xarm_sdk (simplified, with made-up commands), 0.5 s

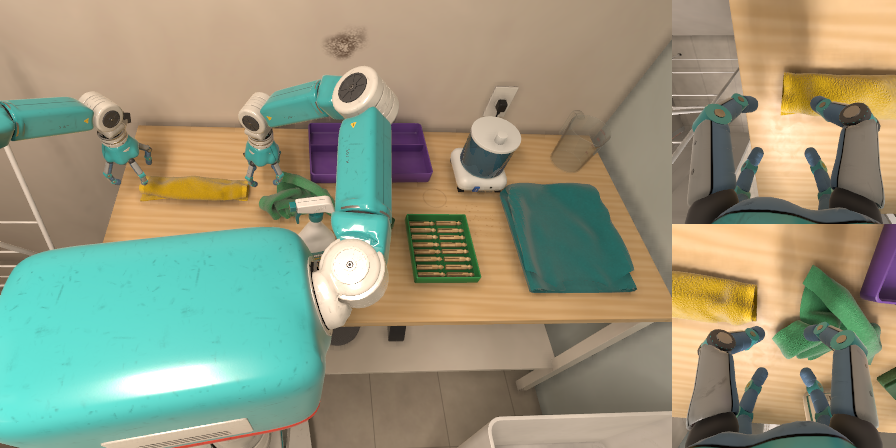R 503 -157 117, 3 0 -100, -72 -70 -2, 60, tips 0 -36 123, 37 0 123, 0 37 123, -37 0 123. L 565 179 103, 7 -1 -100, 60 -80 5, 77, tips 0 45 123, 45 0 123, 0 -45 123, -45 0 123. Base. Camera -244 -152 992, 54 -15 -83, -18 -98 7
right.set_servo_cartesian([503.1, -156.7, 117.3, -178.6, -1.1, -45.9])
right.set_gripper_position(402)
right.move_thumb(0.0, -36.2, 123.1)
right.move_index(37.0, 0.0, 123.2)
right.move_middle(0.0, 36.9, 123.0)
right.move_ring(-36.8, 0.0, 123.3)
left.set_servo_cartesian([565.5, 179.2, 102.6, 177.3, -2.7, 37.0])
left.set_gripper_position(519)
left.move_thumb(0.0, 45.4, 122.9)
left.move_index(44.8, 0.0, 123.0)
left.move_middle(0.0, -44.9, 122.9)
left.move_ring(-45.2, 0.0, 122.8)
base.move(0.0, 0.0, 0.0)

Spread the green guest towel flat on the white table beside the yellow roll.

right.set_servo_cartesian([456.1, -266.4, 113.2, -179.9, -0.1, -33.4])
right.set_gripper_position(381)
right.move_thumb(0.0, -34.7, 123.6)
right.move_index(34.6, 0.0, 123.4)
right.move_middle(0.0, 35.0, 123.1)
right.move_ring(-34.6, 0.0, 123.5)
left.set_servo_cartesian([565.5, 178.8, 102.5, 177.3, -2.8, 37.0])
left.set_gripper_position(517)
left.move_thumb(0.0, 45.9, 122.9)
left.move_index(45.2, 0.0, 123.1)
left.move_middle(0.0, -45.4, 123.1)
left.move_ring(-44.9, 0.0, 122.8)
base.move(-0.2, 0.0, 0.0)
